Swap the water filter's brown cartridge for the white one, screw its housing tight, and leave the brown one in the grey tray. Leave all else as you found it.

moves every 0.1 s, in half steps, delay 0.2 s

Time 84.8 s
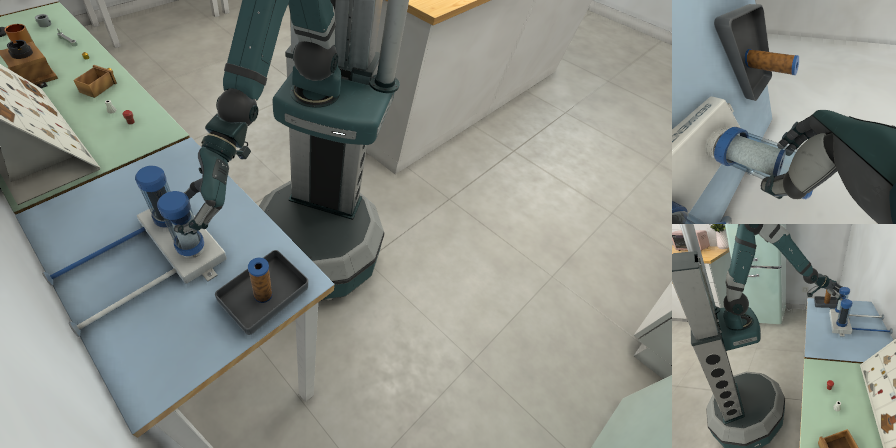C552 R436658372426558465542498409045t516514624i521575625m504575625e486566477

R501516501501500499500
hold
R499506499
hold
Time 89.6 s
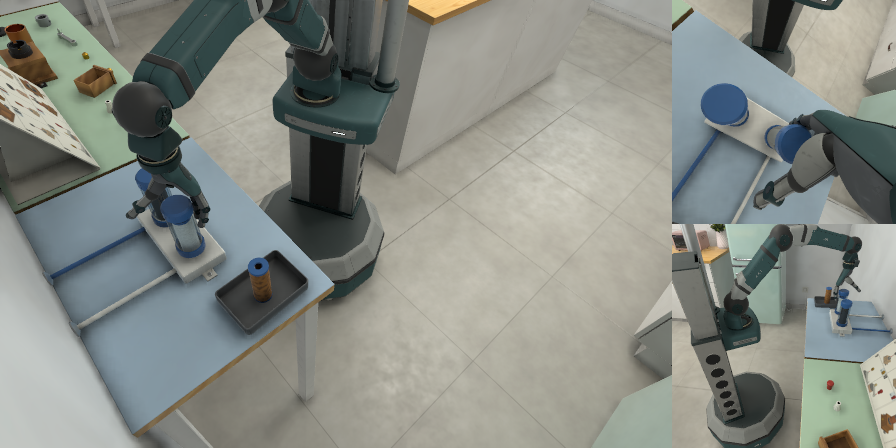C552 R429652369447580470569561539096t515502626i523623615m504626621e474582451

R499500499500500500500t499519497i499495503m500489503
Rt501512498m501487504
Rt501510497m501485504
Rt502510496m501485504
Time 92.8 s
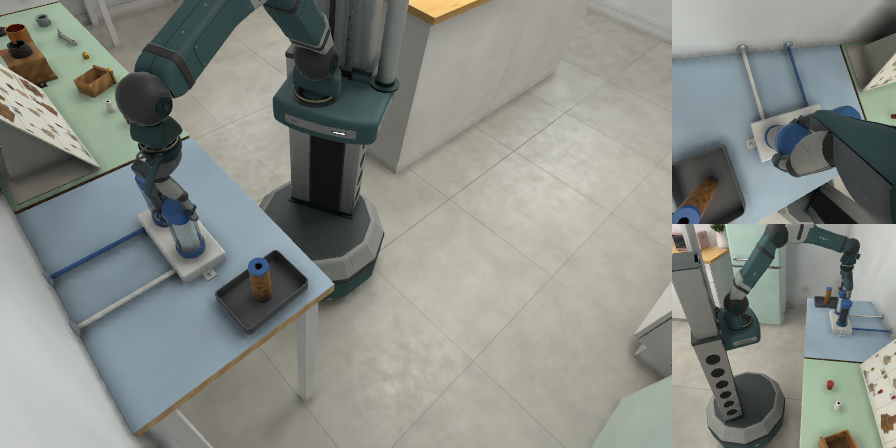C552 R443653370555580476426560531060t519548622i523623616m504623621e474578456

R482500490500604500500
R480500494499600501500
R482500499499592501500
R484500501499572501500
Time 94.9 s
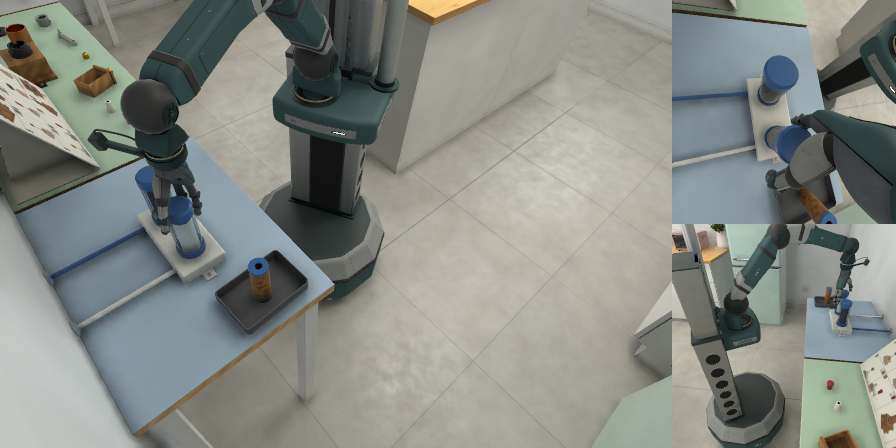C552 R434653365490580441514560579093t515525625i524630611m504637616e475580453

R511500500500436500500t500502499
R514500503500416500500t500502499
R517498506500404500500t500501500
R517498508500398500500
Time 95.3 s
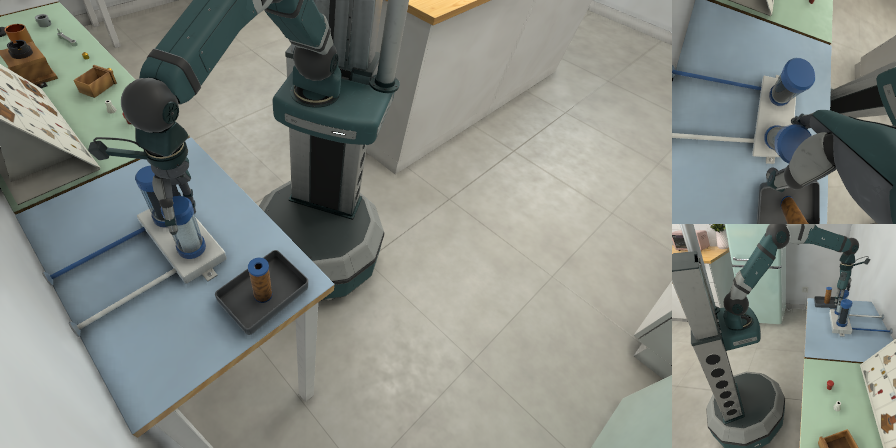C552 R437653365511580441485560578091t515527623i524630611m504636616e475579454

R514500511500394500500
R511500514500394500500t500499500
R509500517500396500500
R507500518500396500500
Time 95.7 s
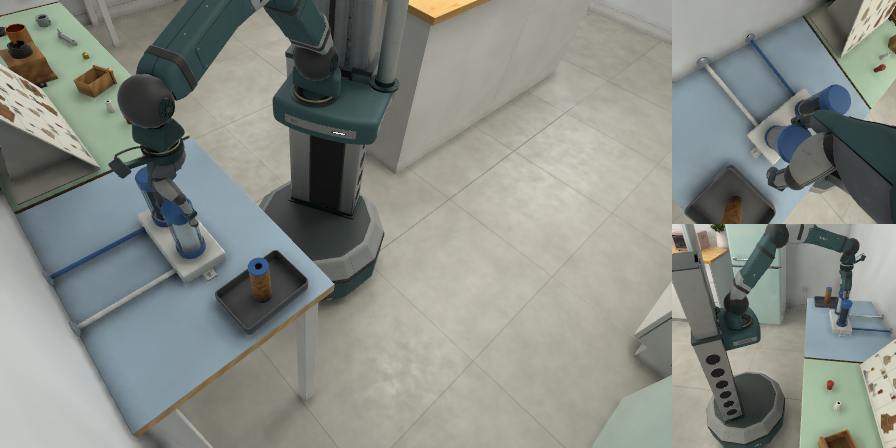C552 R442653368549580465435560546090t515528624i524630611m504636616e474578455

R501500518500394500500
R499500518500394500500
R494500517500394500500
R492500517500392500500
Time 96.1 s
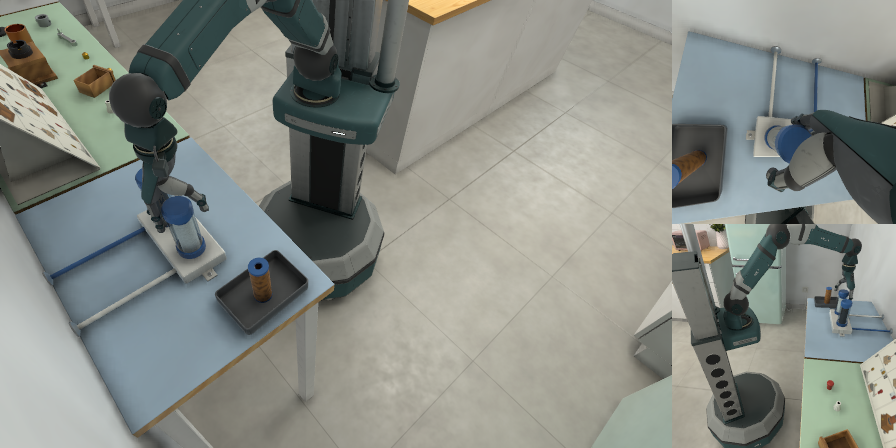C552 R443653374559580510421560486091t515527623i524630611m504636616e473579455

R487500516500392500500
R484498513500392500500
R483500509500392500500
R483500506500392500500
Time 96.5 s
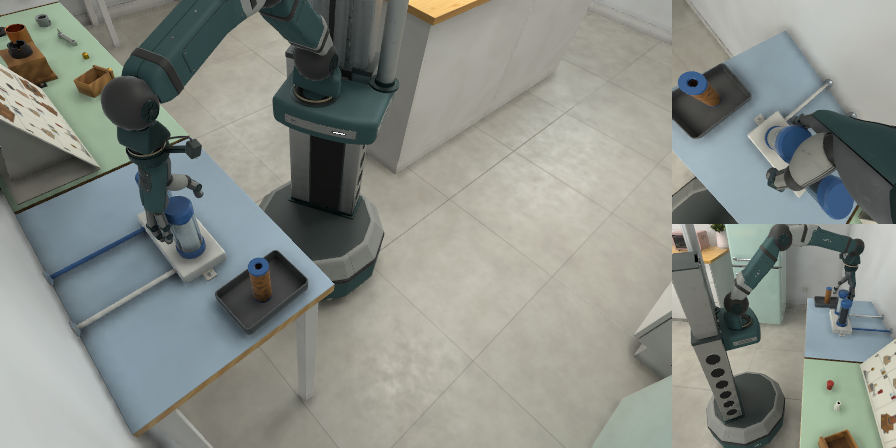C552 R440653379533580550456560434091t515527623i524630611m504636616e472581453

R483500503500398500500
R483500500500408500500
R486500497500430500500
R492500497500454500500
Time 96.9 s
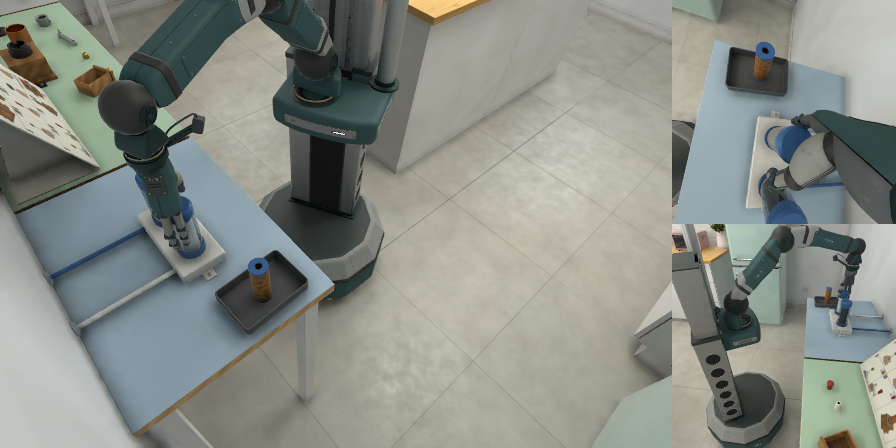C552 R434653380489580559515560421091t515527623i524630611m504636616e471583451

R496498499500478500500
hold
R500500500
hold
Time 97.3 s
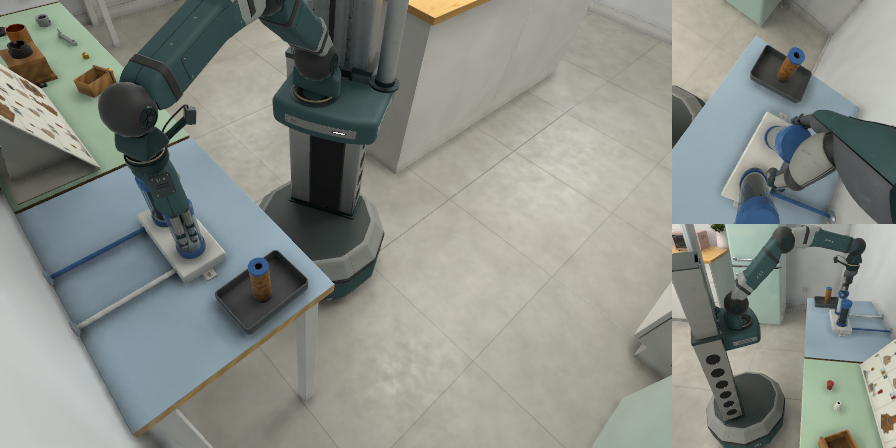C552 R432653379472580553537560429091t515527623i524630611m504636616e471583450

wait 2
Rt500494501i498486509m500486507
Rt500513499m500484508
Rt503530493i498486508m500485506
Rt504531492i498485507m500489503
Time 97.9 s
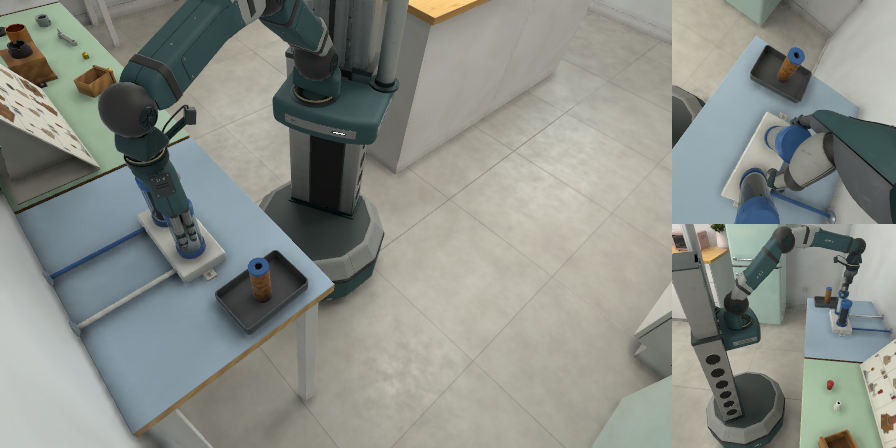C552 R432653379472580553537560429086t515525624i523623616m504629620e471583450

Rt504524491i498485507m499488503
Rt505526488m499484504
Rt505528486m500480505
Rt504528486m501479505
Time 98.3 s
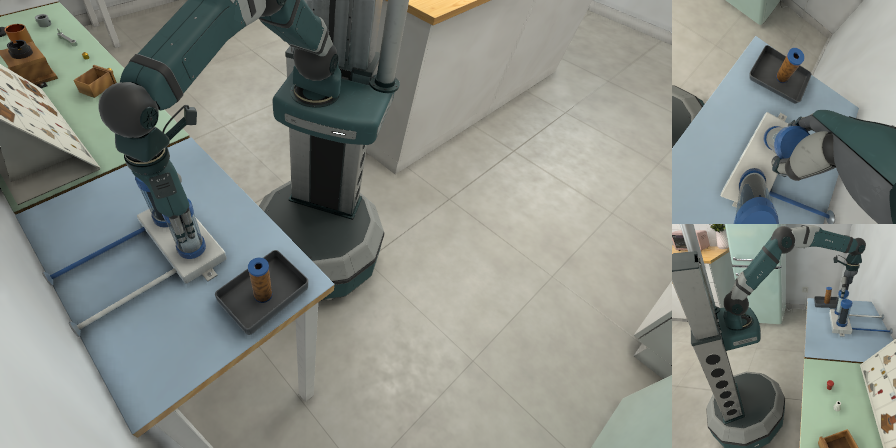C552 R432653379472580553537560429061t517545622i522620618m504622622e471583450

Rt502529485m501480505
Rt500529485
hold
hold
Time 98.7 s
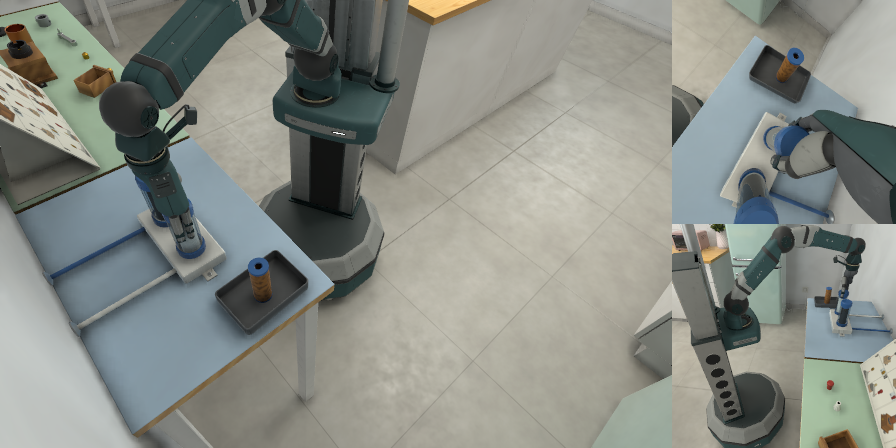C552 R432653379472580552537559428059t519546622i522620617m502621623e471583450

R503502503501520499500
R507502504503544497500
R510502504503570497500
R514502503503590497500
R517502500501602499500
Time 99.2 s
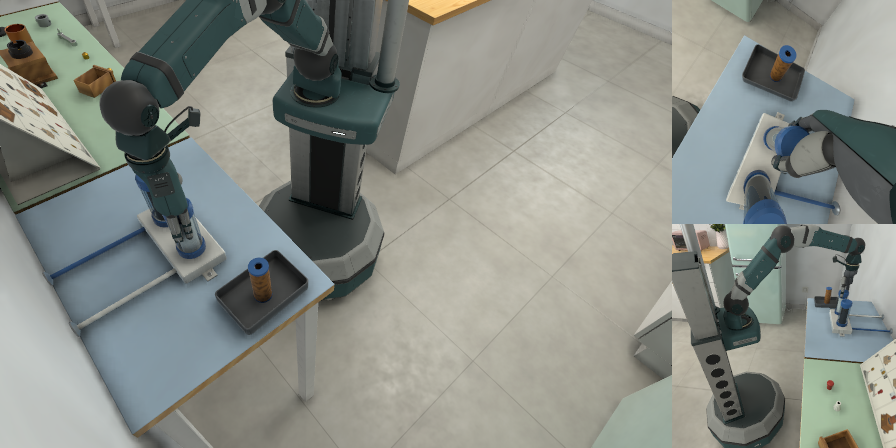C552 R433653380480581556525559424059t517546623i522620617m502621622e471583451

R517502497501606499500
R517502494503606497500
R516502490503606497500
R513502487503606497500
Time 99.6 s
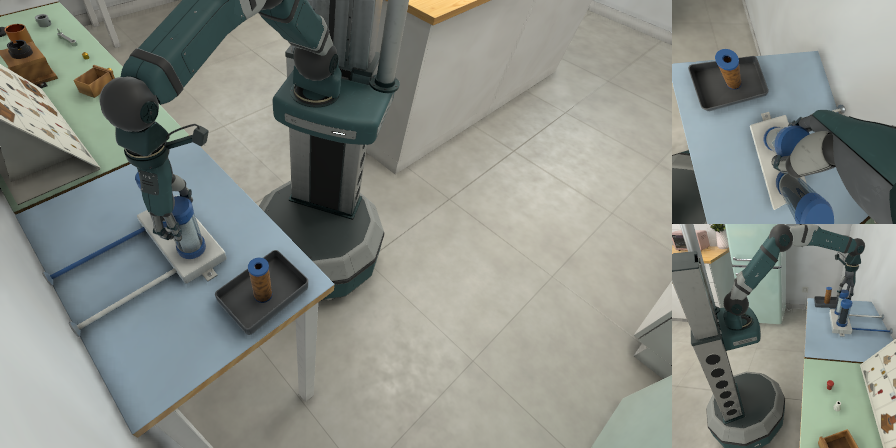C552 R438653379523581554469559425059t517546623i522620618m502621623e472581453

R511502486503606497500
R507502484503604497500
R504502484503604497500
R501502484503604497500
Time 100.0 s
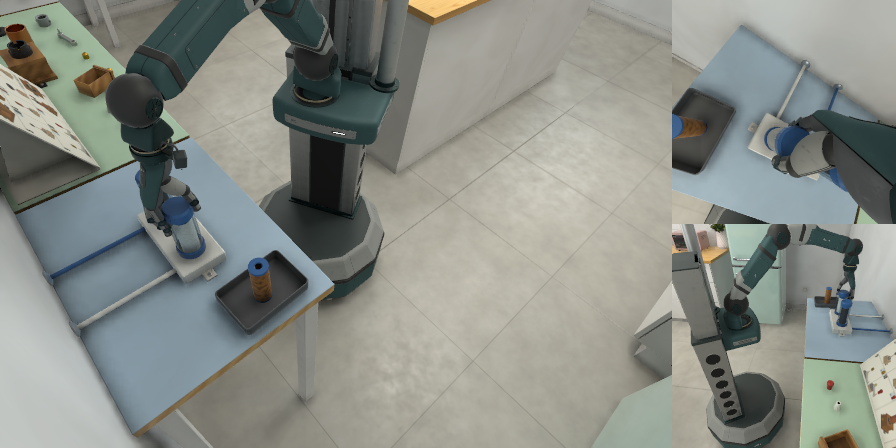C552 R442653375555581521425559469059t517546623i522620618m502621622e473579455

R499502484501604499500
R496502484501604499500
R493502484501602499500
R490504487501602499500
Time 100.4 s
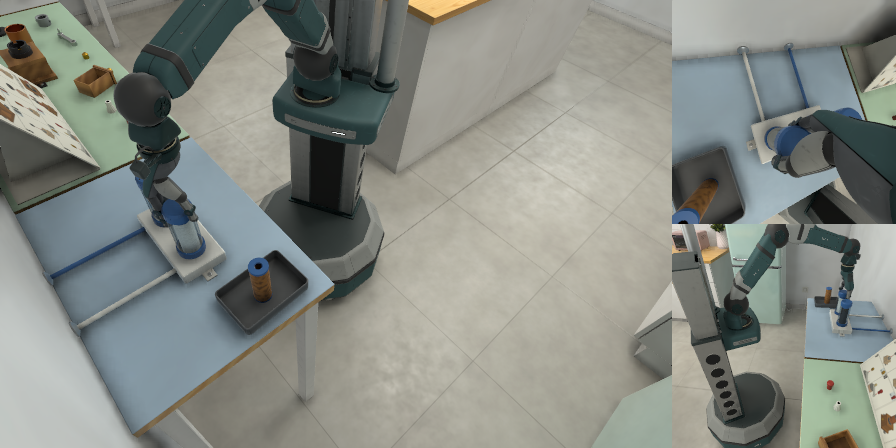C552 R442653370555580476426560530060t518546623i522620617m502621622e474578456

R489504489500604500500
R487504493500600500500
R486504494499592501500
R490502496499572501500
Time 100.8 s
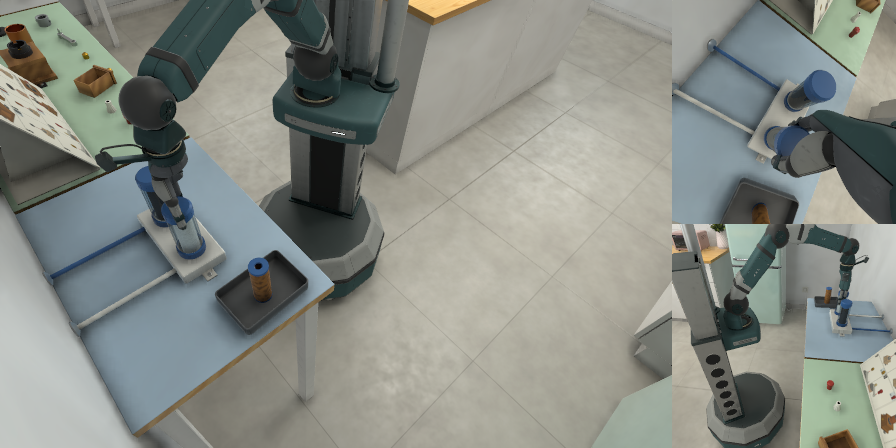C552 R438653366524580445469560574059t518546623i522620617m503621622e475579455

R494502497497550503500
R499502499496526501500
hold
hold
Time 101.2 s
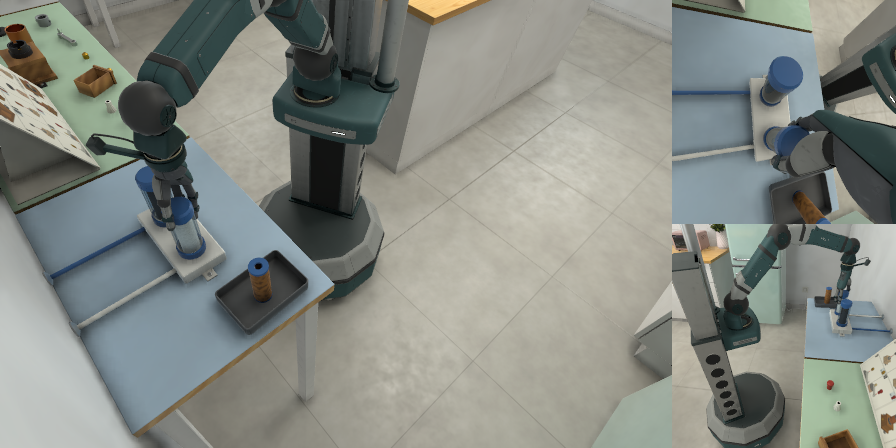C552 R434654365492581442511559580059t518546623i522620618m503621623e474580453

Rt498506498i500502499m500508497
Rt492475503i502510493m500517491
Rt492473503i502509494m500519489
R501500499t493473502i502508494m500515491
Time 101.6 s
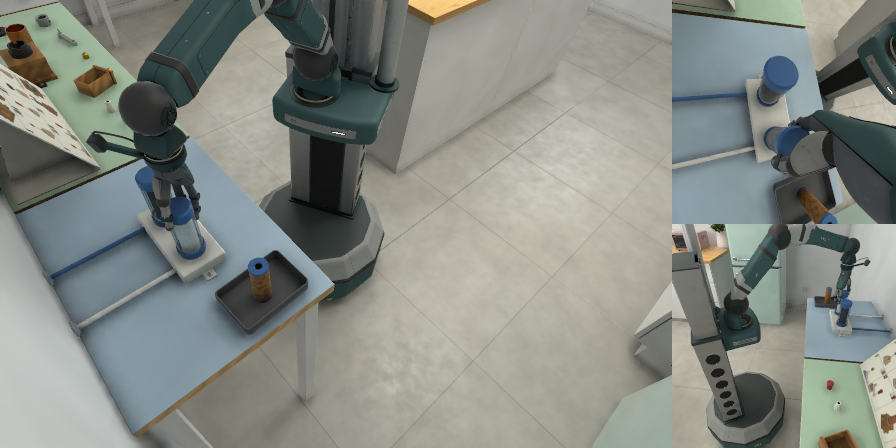C552 R434654365490581442514559579062t517545623i522621617m503624622e474580453

Rt499484499i501506495m501504498
Rt503499499i500503498m501498503
Rt505507499m501496504
Rt504509500m501497503
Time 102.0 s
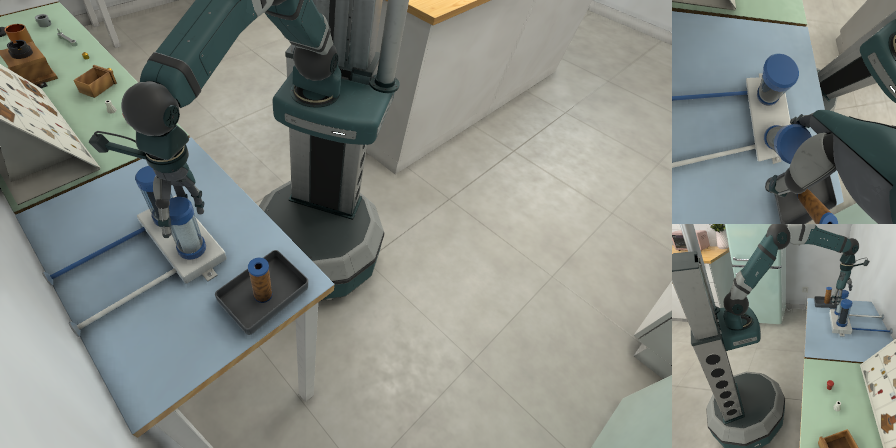C552 R434654365490580441514560579096t510516625i524628612m503640612e475580453

hold
Rt501504500
Rt500501500
Rt500499500
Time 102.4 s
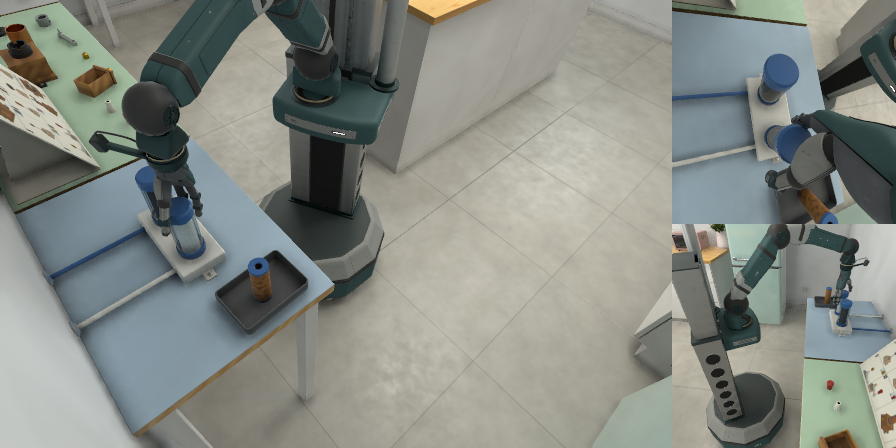C552 R434654365490580441514560579094t515525625i524630610m504637616e475580453

R500500500500496500500
R503500500500482500500
R506500500500464500500t500499500
R510500501500440500500
R514500503500418500500
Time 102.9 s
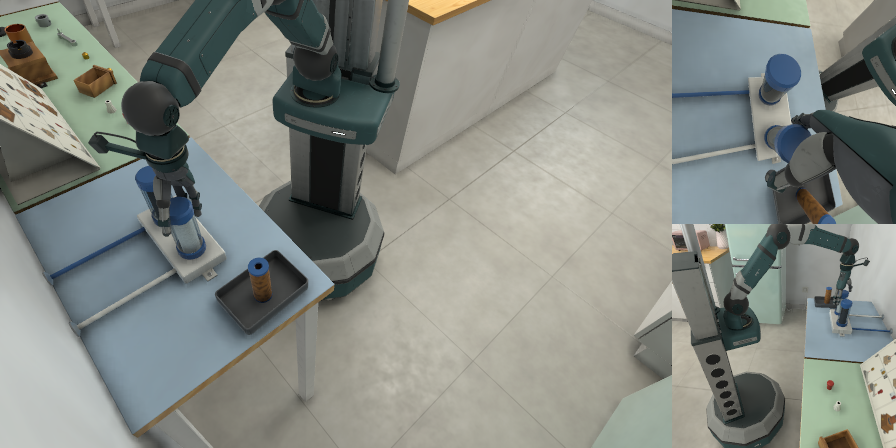C552 R435654365493580440509560579094t515525625i524631610m504637616e475580453

R516500504500406500500
R516500507500400500500
R514498511500398500500
R513498513500398500500
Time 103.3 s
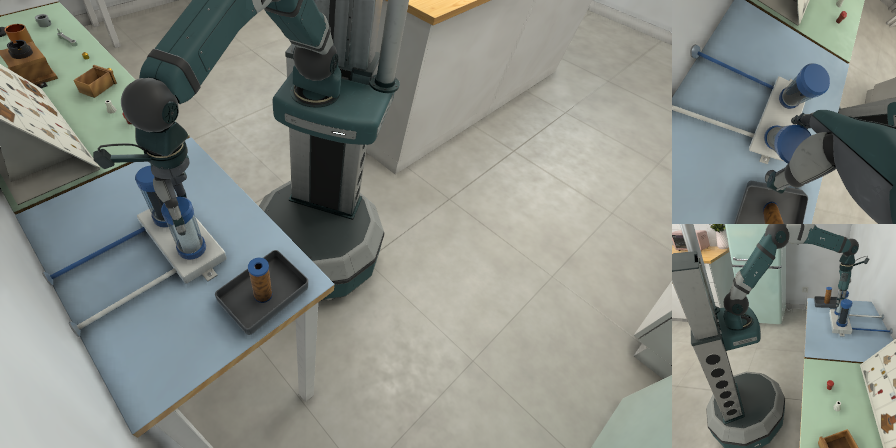C552 R439654366526580446465560572094t515524625i524631610m504637616e475579455

R510500516500398500500
R506500517500398500500
R501500518500396500500
R500500520500396500500
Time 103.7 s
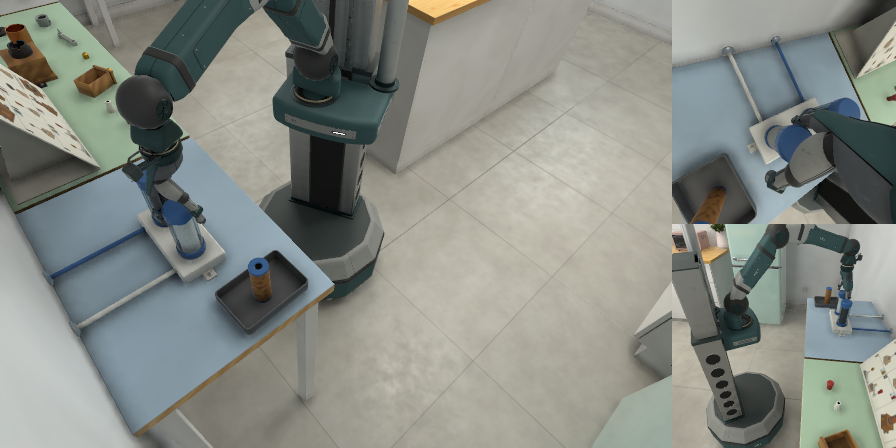C552 R443654370556580479425560528094t515524625i524631610m504637616e474579455

R496500518500396500500
R492500517500396500500
R489500514500394500500
R487500513500394500500
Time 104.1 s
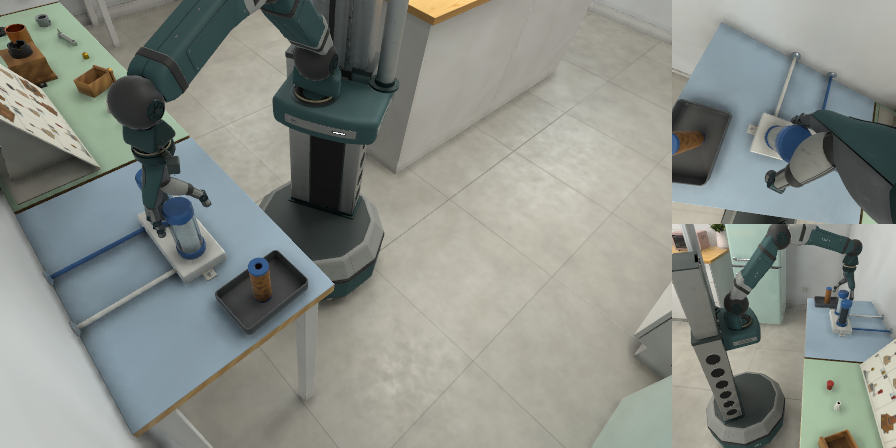C552 R442654376555580524427560467095t515524625i524631610m504637616e472580454

R484500510500396500500
R482498507500394500500
R480500503500392500500
R482500499500394500500
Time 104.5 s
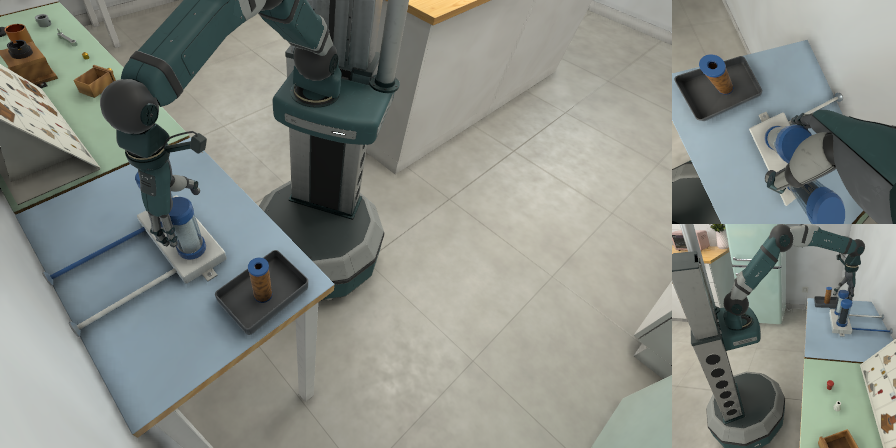C552 R438654380521580556472560425095t515524625i524631610m504637616e471582452

R483500497500400500500
R486500494500410500500
R489500494500432500500
R493500496500456500500
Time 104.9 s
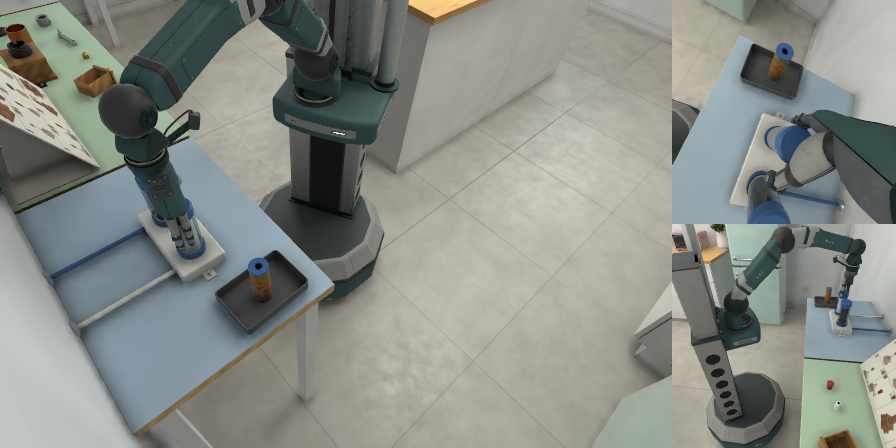C552 R432654380475580555533560427095t515524625i524631610m504637616e471583450

R497500497500478500500
hold
hold
hold
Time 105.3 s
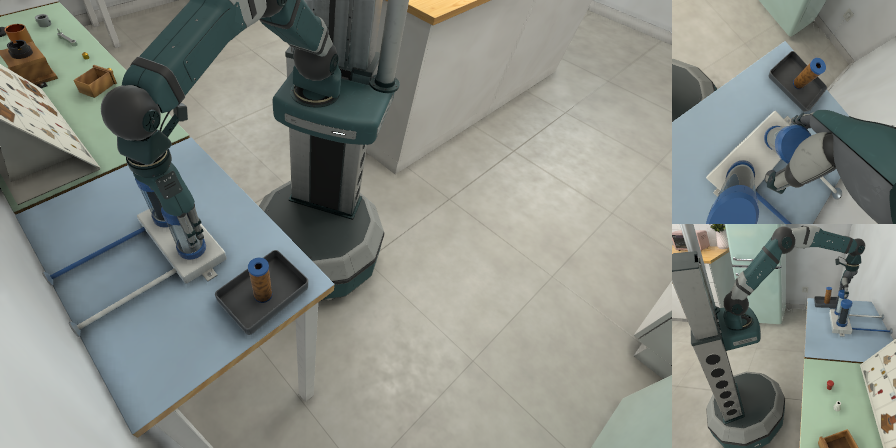C552 R430654378457580542557560444095t515524625i524631610m504637616e471584450

Rt500486499i498487508m500487506
Rt500498500i498488508m500485508
Rt501522497i498490506m500486506
Rt502532496i500498502m500489503
Rt503531494i499492505m500489503
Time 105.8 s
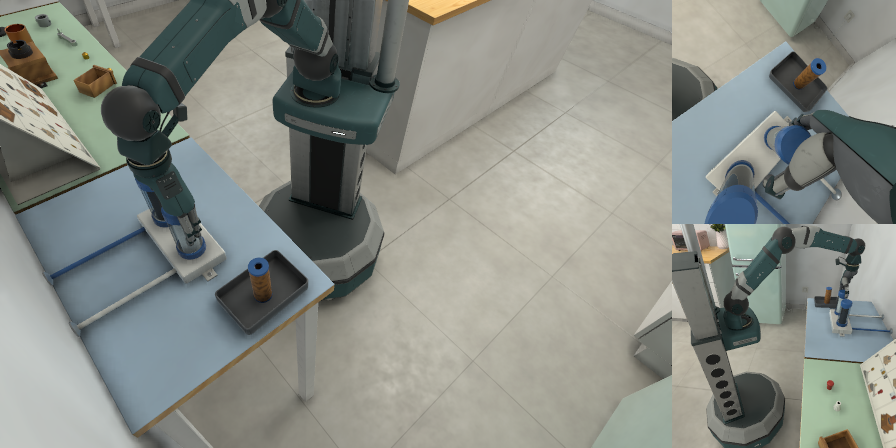C552 R430654378457580542557560444092t515517625i523621616m504626621e471584449

Rt503520494m500486503
Rt503517494m500483505
Rt504520492m500481505
Rt504524490m501482505
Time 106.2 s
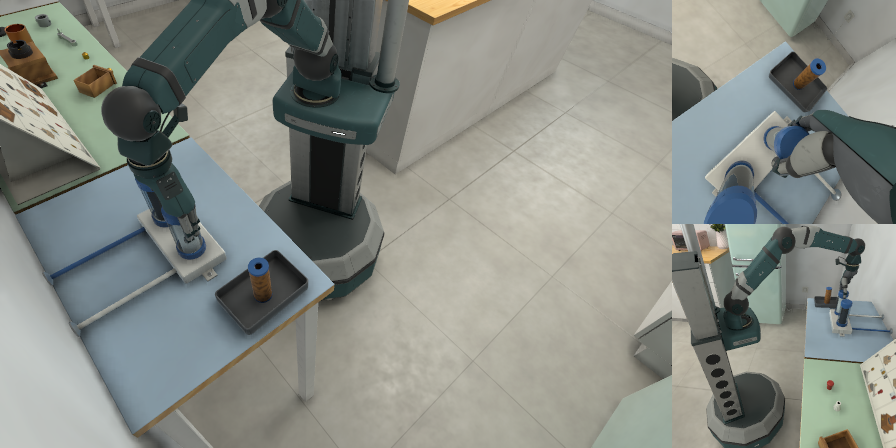C552 R430654378457580542557560444061t517544623i523619618m504622622e471584449

Rt504527488m502483505
Rt503529486
Rt501529485i500491505
R501502501501502499500
